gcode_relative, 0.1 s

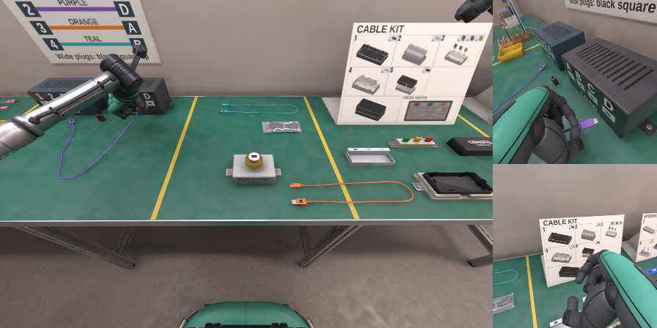R 550 -335 325, 26 33 -90, 78 -63 0, 11, tips 17 29 106, 17 65 107, 6 43 74, -10 40 66, -21 39 60. L 717 361 46, 38 -9 -92, -23 -97 0, 0, tips 18 -39 107, 19 -50 109, 7 -45 63, -10 -44 56, -22 -42 51. Base. Head 0 35. Camera 192 0 389, 65 0 -76, 0 -100 0

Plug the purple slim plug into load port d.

T1 G91 G1 X0.0 Y0.0 Z0.0 A0.0 B0.0 C0.0 S10.8
T2 G91 G1 X3.6 Y-0.6 Z-0.3 A0.2 B-0.6 C0.0 S0.6
